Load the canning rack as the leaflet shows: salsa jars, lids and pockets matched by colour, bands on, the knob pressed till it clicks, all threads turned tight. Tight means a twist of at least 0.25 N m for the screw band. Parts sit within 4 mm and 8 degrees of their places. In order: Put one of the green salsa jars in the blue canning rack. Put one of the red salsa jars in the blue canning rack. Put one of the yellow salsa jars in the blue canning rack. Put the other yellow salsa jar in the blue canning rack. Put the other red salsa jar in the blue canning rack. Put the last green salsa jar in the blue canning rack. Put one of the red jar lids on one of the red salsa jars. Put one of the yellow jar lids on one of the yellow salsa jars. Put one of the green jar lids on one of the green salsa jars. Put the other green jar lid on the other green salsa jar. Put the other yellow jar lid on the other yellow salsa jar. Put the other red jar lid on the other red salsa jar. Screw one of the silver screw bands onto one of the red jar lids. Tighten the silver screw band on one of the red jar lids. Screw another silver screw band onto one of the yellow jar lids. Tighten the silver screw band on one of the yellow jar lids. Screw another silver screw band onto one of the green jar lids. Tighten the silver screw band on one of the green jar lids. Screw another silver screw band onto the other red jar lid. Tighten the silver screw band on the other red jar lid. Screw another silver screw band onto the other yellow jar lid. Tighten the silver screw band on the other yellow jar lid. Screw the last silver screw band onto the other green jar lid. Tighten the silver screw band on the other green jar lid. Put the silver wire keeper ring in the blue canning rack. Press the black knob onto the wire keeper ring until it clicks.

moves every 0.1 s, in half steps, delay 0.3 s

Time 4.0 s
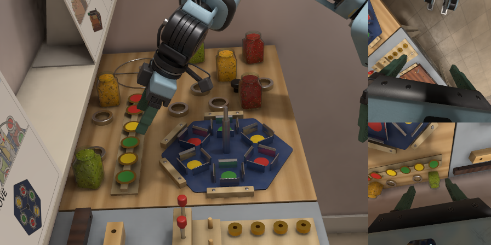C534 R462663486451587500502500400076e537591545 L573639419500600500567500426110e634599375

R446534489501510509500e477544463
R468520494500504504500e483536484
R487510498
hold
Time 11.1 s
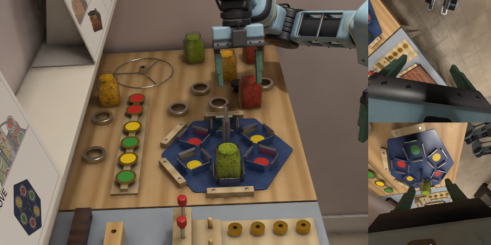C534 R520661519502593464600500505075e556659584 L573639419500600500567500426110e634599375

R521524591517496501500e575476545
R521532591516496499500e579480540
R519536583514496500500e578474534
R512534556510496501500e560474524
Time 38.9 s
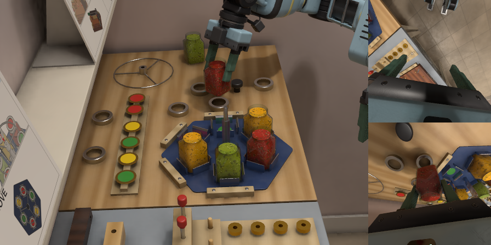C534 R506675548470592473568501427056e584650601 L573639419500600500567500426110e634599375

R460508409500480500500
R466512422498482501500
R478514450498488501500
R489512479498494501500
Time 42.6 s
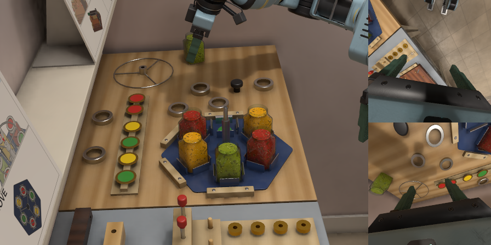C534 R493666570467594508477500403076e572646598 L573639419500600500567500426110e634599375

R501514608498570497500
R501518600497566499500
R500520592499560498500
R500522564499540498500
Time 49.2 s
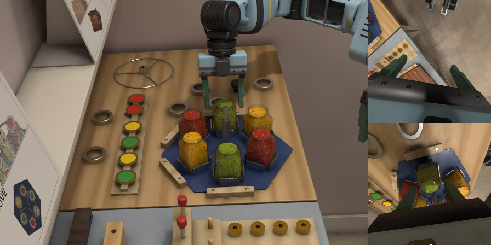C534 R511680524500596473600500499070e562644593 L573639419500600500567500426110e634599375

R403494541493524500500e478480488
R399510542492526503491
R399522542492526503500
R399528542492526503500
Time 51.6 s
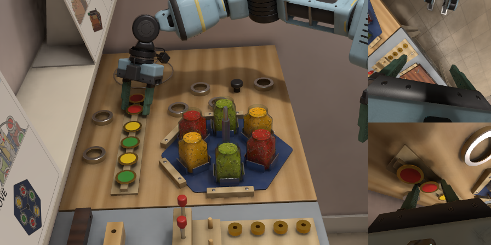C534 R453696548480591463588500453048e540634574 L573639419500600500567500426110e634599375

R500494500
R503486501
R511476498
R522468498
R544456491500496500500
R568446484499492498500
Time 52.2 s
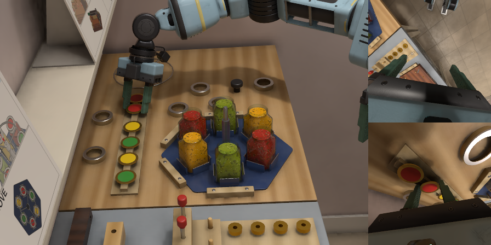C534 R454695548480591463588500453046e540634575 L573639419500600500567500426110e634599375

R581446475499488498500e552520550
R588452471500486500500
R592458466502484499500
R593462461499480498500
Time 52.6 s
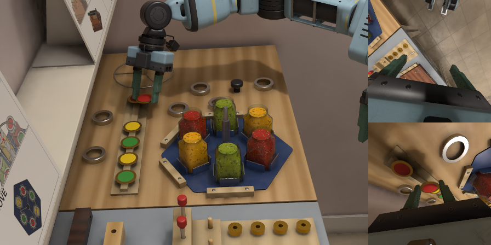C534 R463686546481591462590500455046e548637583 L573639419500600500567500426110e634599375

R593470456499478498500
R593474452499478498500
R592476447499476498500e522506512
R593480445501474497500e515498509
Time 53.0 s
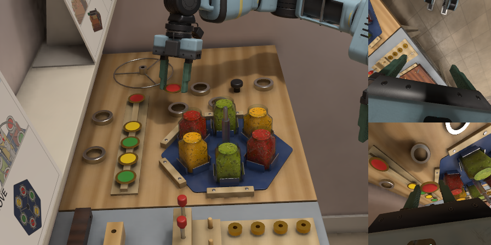C534 R483676538485591461594501467046e559642591 L573639419500600500567500426110e634599375

R590484440501472497500
R587486436499468498500
R583488429498466497500
R578494425498464497500
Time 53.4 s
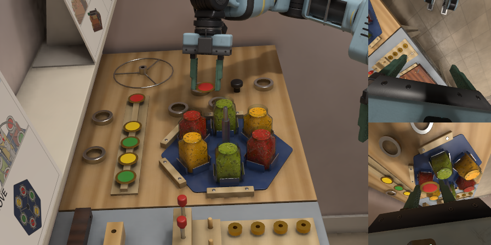C534 R503670527492591459599501483046e564644594 L573639419500600500567500426110e634599375

R569500417499462498500
R559506414499460498500
R541514418499462498500
R521522428500466500500
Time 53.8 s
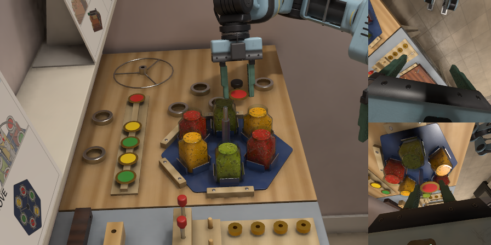C534 R521668512503591458600501508046e562644593 L573639419500600500567500426110e634599375

R508524455500478500500
R500518481499492498500
R500510496499498498500
hold
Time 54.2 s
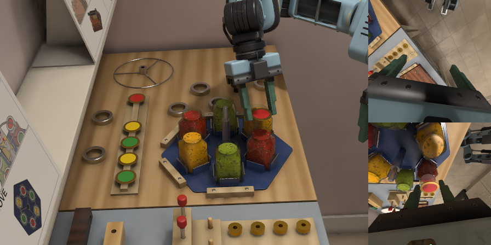C534 R530671494515591461593500536046e550637585 L573639419500600500567500426110e634599375

R500500500
hold
hold
R497510502
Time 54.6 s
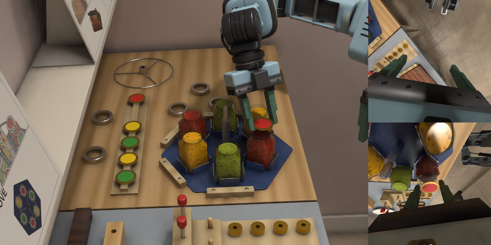C534 R530673492517591461592500540046e548636583 L573639419500600500567500426110e634599375

R495520503
R497524502
R498522501
R501516502
R500510500500500500511
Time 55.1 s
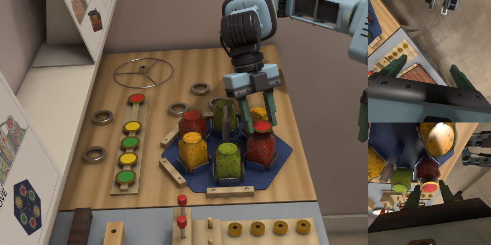C534 R529675492517591461592500540046e548637583 L573639419500600500567500426110e634599375

hold
hold
hold
R500498500
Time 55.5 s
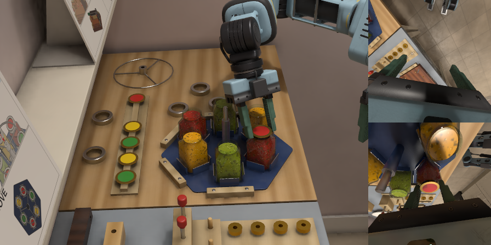C534 R529679492517591461592500540047e549637584 L573639419500600500567500426110e634599375

R500490500
R500480500
R500474500
R493472500500504500504
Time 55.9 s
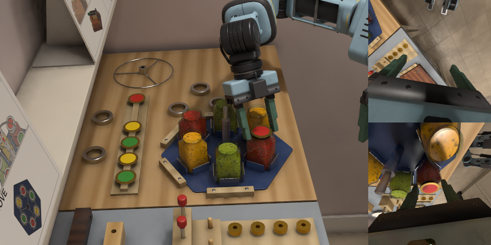C534 R529679492517591461592499540057e549637584 L573639419500600500567500426110e634599375

R465462501501518502500
R436454502503532501500
R411466504503542501500
R397484505503548501500
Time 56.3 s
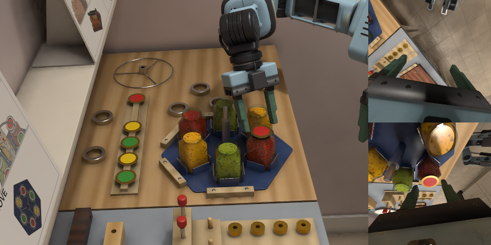C534 R528673492516591461593500537061e548637583 L573639419500600500567500426110e634599375

R393500506504552502500
R391510507506552501500
R393518506504552500500
R394526504503550501500
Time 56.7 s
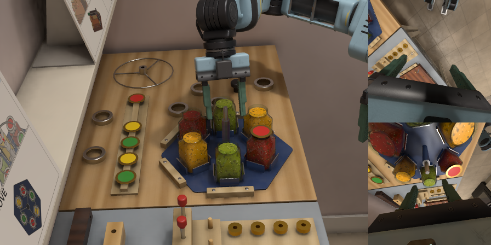C534 R507667493502592460600499504061e545634580 L573639419500600500567500426110e634599375

R394532504503546501500
R397538505504544500500e468492456 Le500498500
R402544505504542500500
R406554504503538501500
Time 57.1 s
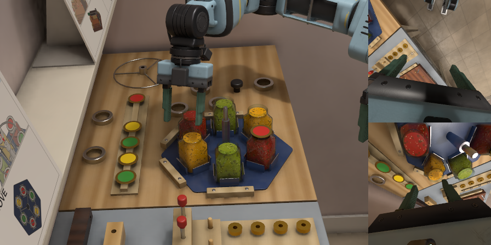C534 R484671495488593465594499466061e539630574 L573639419500600500567500426110e634599375

R417556502501530502500
R432558500501524502500
R453548501503514501500
R475532501
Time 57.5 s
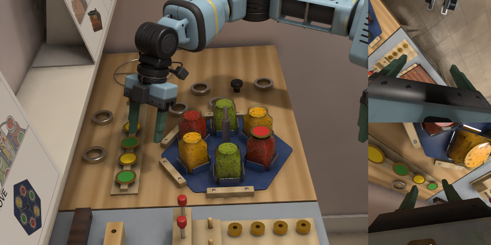C534 R462681497480594472580499440061e532628563 L573639419500600500567500426110e634598375

R491516501
R498506501
hold
hold
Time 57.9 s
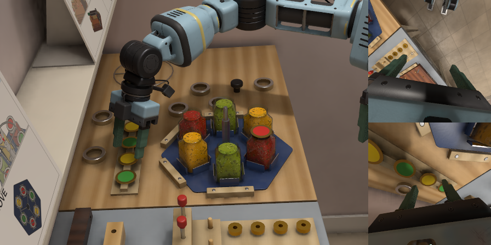C534 R453690497478594475574500433061e528629555 L573639419500600500567500426110e634598375

R500510500
R498518501
R497524499
R499526498498500501500
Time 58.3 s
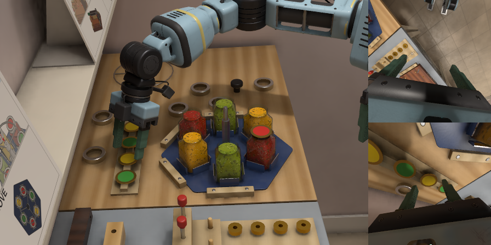C534 R453690497477594475574500433061e528629554 L573639419500600500567500426110e634598375

R500520500
R501512502500500500484
hold
hold
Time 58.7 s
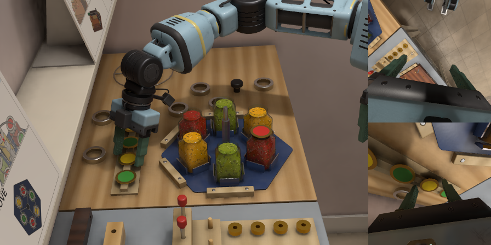C534 R453695497477594475574500433061e528630554 L573639419500600500567500426110e634598375

hold
R500500500500500500497
hold
R500498500500500500496
R500492500500500500509
R503484501
R512474500
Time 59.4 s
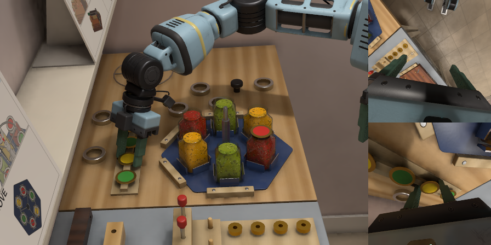C534 R453696497477594475574500433045e528631554 L573639419500600500567500426110e634598375

R524460501500498500500
R545442508500490500500
R565428509500480500500
R579426514499470498500
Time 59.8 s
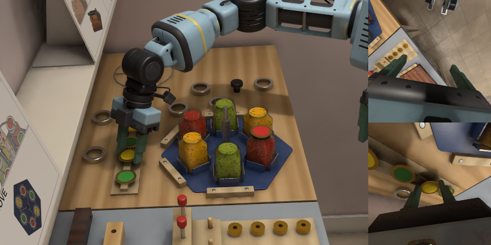C534 R454693497477594475574500433046e528630555 L573639419500600500567500426110e634598375

R586432517501464497500
R594440519501456497500
R599450523502450499500
R603458525500446500500
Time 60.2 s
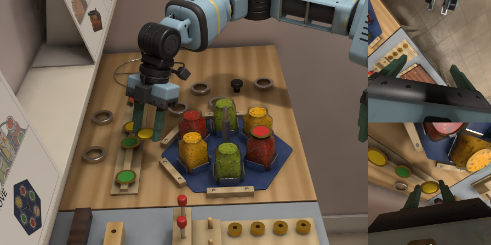C534 R467679499480594471583500444046e534628566 L573639419500600500567500426110e634598375

R606466526499442498500
R610474528501438497500
R611482530501436497500
R611496530501432497500
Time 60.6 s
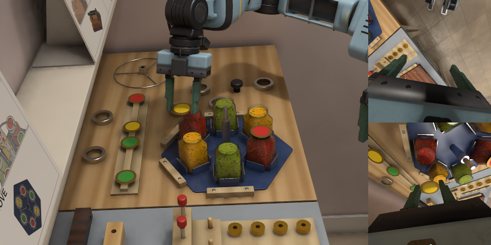C534 R489667503491594467597501477046e543632578 L573639419500600500567500426110e634598375

R609510531501432497500
R594532526502442499500
R574548520502454499500e534522524
R543544513501472497500
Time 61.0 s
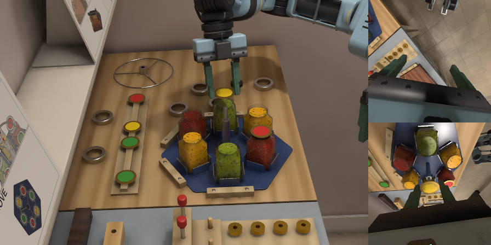C534 R513663509508594467597501525046e551638586 L573639419500600500567500426110e634598375

R516528507499488498500
R504514502
hold
hold
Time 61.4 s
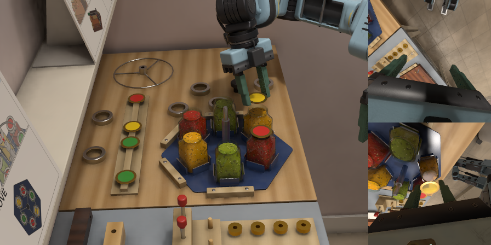C534 R529671513519594472583500556046e558644590 L573639419500600500567500426110e634599375

hold
R498512501
R498524501
R499526503
R501520502
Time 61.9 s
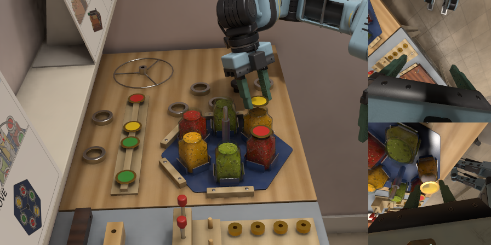C534 R530673514520594472582500558046e559644591 L573639419500600500567500426110e634598375

R500514500
R500510500500500500511
hold
hold
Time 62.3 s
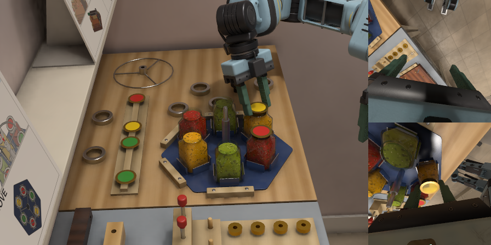C534 R530678514520594472582500558046e560645591 L573639419500600500567500426110e634598375

hold
R500498500
R500490500
R500480500
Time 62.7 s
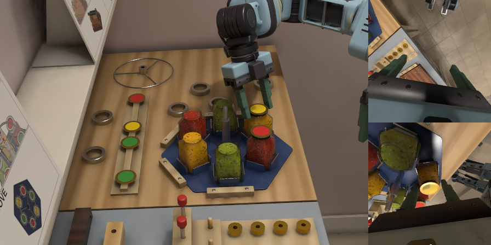C534 R530679514520594472582500558057e560645592 L573639419500600500567500426110e634598375

R499478498
R494474499501500502504
R486454500504500502500
R469436500508498505500
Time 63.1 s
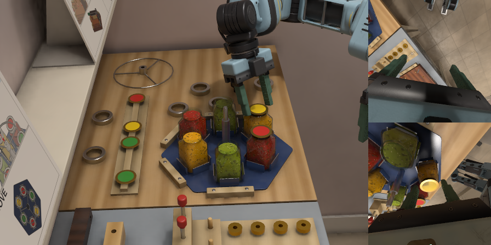C534 R530677514520594472582500558057e560645591 L573639419500600500567500426110e634598375

R441440496514496510500
R419456494520496513500
R404478494524496516500
R396498496524496520500
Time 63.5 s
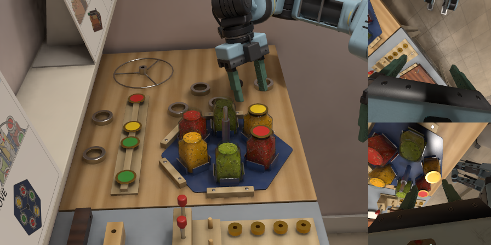C534 R524666514517596476581501558061e555642588 L573639419500600500567500426110e634598375

R395514497524494520500
R396522496523494518500
R398532495522496520500
R401538496522496520500e467488450
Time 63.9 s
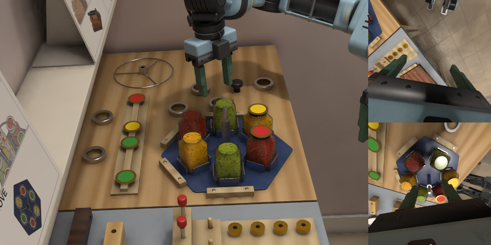C534 R503662513505600494579500561061e543631578 L573639419500600500567500426110e634598375

R403544499522496520500
R405552498519496519500
R409556498516494518500
R415560499514496515500
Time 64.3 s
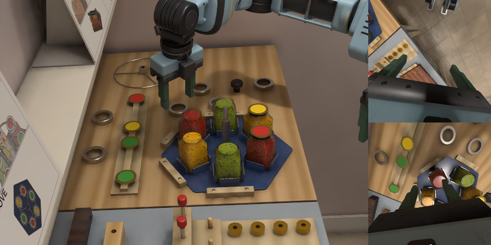C534 R481669513492599511577499564061e535625566 L573639419500600500567500426110e634598375

R426562499512498511500
R438562499511498510500
R458548500
R478532502502498503500
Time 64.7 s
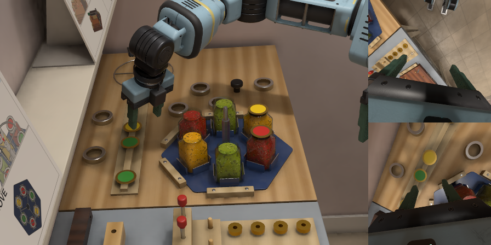C534 R461681513481596522576500566061e528624554 L573639419500600500567500426110e634598375

R492518503
hold
hold
hold
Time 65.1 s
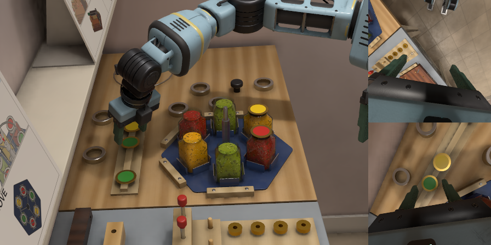C534 R453690513478594526575499566061e525626546 L573639419500600500567500426110e634598375

R497508502
R495518503498500501500
R498526501
R501528502
R500520500
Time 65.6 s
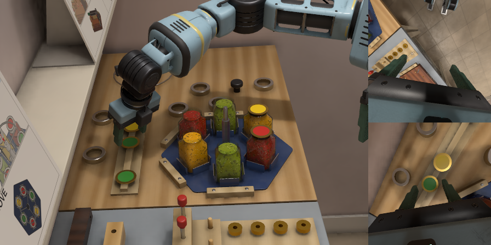C534 R453690513477594526575500566061e525627546 L573639419500600500567500426110e634598375

R500512500
hold
hold
R500500500500500500484
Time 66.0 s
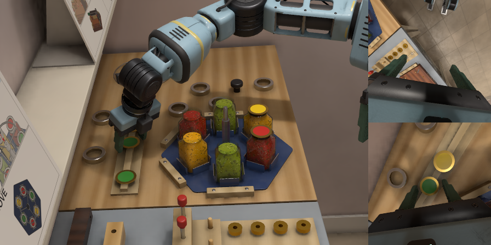C534 R453696513477594525575500567061e525628545 L573639419500600500567500426110e634599375

hold
hold
R500500500500500500497
R500498500
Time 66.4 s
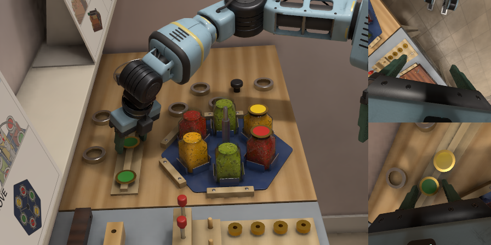C534 R453696513477594525575500566054e525628545 L573639419500600500567500426110e634598375

R500494500
R502486499500500500496
R511476498500500500509
R523466495
R544452487e509490530
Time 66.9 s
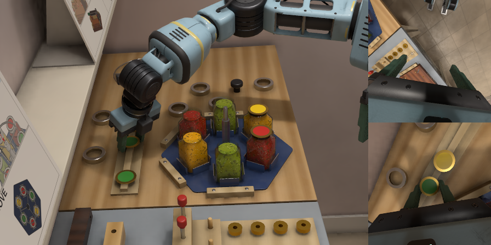C534 R453696513477594525575500567045e525628545 L573639419500600500567500426110e634598375

R563440477
R576442467
R582448458
R585458454
